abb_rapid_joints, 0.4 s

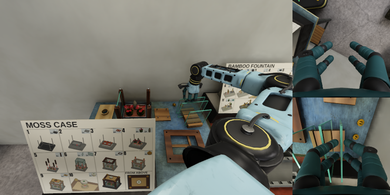R joints 78 100 -92 92 92 -76 23, 339 -583 147, 0 0 -100, 85 -52 0, 10, tips 18 -13 131, 19 13 131, -19 13 131, -19 -13 131. L joints 124 76 -123 103 -82 89 109, 444 392 252, 1 0 -100, 10 100 0, 36, tips 19 26 131, 19 -26 131, -19 -26 131, -19 26 131. Torso joints 747. Base. Head -39 44. Camera 117 -52 651, 56 -45 -70, -62 -78 0
T_ROB_R: MoveAbsJ [78.0,100.4,-91.8,92.1,91.7,-76.2,22.9], vmax, fine, tool0;
T_ROB_R: g_MoveTo 9.9;
T_ROB_R: Set_thumb [18.2,-13.2,131.3];
T_ROB_R: Set_index [18.6,12.9,130.7];
T_ROB_R: Set_middle [-18.6,12.5,130.7];
T_ROB_R: Set_ring [-18.6,-12.7,130.6];
T_ROB_L: MoveAbsJ [124.4,75.9,-122.5,103.2,-82.2,88.8,109.4], vmax, fine, tool0;
T_ROB_L: g_MoveTo 35.6;
T_ROB_L: Set_thumb [18.8,25.6,131.2];
T_ROB_L: Set_index [18.6,-26.2,131.0];
T_ROB_L: Set_middle [-18.6,-26.1,131.3];
T_ROB_L: Set_ring [-18.6,25.7,131.0];
Set_torso [747.2];
Set_base [0.0,0.0,0.0];
Set_head [-38.7,44.1];

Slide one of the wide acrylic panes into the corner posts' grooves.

T_ROB_R: MoveAbsJ [77.8,100.4,-92.1,92.1,91.7,-75.7,23.0], vmax, fine, tool0;
T_ROB_R: g_MoveTo 7.9;
T_ROB_R: Set_thumb [18.2,-10.3,131.3];
T_ROB_R: Set_index [18.6,11.1,131.3];
T_ROB_R: Set_middle [-18.6,10.7,131.3];
T_ROB_R: Set_ring [-18.6,-10.9,131.2];
T_ROB_L: Set_thumb [18.8,25.6,131.1];
T_ROB_L: Set_index [18.6,-25.8,130.9];
T_ROB_L: Set_middle [-18.6,-25.9,131.2];
T_ROB_L: Set_ring [-18.6,25.3,130.9];
